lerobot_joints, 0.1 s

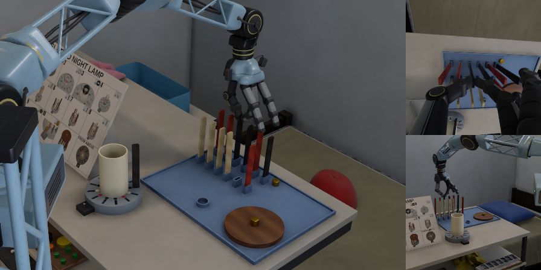R joints 15 77 -40 49 37 65 90, 825 -470 184, -7 -6 -100, -70 -71 10, 0, tips 0 -13 175, 30 104 172, 0 10 177, -30 104 172. Torso joints 730. Base. Camera -799 -397 1053, 86 2 -51, 5 -100 5
{"j1.pos": 15.2, "j2.pos": 77.4, "j3.pos": -39.5, "j4.pos": 48.8, "j5.pos": 37.2, "j6.pos": 65.2, "j7.pos": 89.8, "grip.pos": 0, "thumb_x.pos": 0.0, "thumb_y.pos": -13.0, "thumb_z.pos": 175.0, "index_x.pos": 30.3, "index_y.pos": 104.2, "index_z.pos": 172.0, "middle_x.pos": 0.0, "middle_y.pos": 10.4, "middle_z.pos": 177.3, "ring_x.pos": -30.3, "ring_y.pos": 104.0, "ring_z.pos": 172.0, "t1.pos": 730.2, "forward.pos": 0.0, "left.pos": 0.0, "turn_left.pos": 0.0}

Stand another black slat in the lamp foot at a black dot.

{"j1.pos": 15.0, "j2.pos": 75.5, "j3.pos": -39.8, "j4.pos": 49.4, "j5.pos": 36.6, "j6.pos": 66.6, "j7.pos": 89.7, "grip.pos": 0, "thumb_x.pos": 0.0, "thumb_y.pos": -0.7, "thumb_z.pos": 169.2, "index_x.pos": 30.3, "index_y.pos": 99.1, "index_z.pos": 175.0, "middle_x.pos": 0.0, "middle_y.pos": -10.0, "middle_z.pos": 167.3, "ring_x.pos": -30.3, "ring_y.pos": 99.0, "ring_z.pos": 175.1, "t1.pos": 730.3, "forward.pos": 0.0, "left.pos": 0.0, "turn_left.pos": 0.0}
